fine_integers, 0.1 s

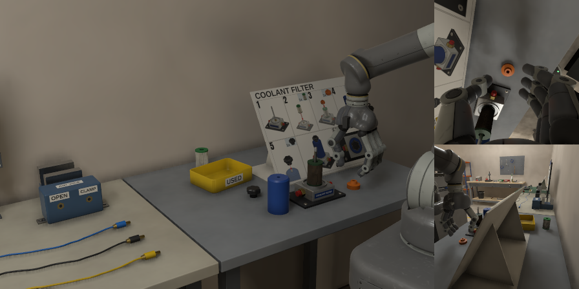R 475 -325 78, 1 -1 -100, -99 -11 0, 60, tips 0 -42 176, 30 40 178, 0 41 178, -30 40 178. Camera -318 885 607, 72 -62 -31, -66 -75 -3
47450,-32486,7750,23380,-20935,158,6000,0,-4203,17614,3034,3998,17798,0,4128,17809,-3034,4008,17824

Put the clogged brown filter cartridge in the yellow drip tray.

48417,-30500,12038,24033,-20232,542,5986,0,-4255,17620,3034,4020,17802,0,4054,17802,-3034,4024,17814
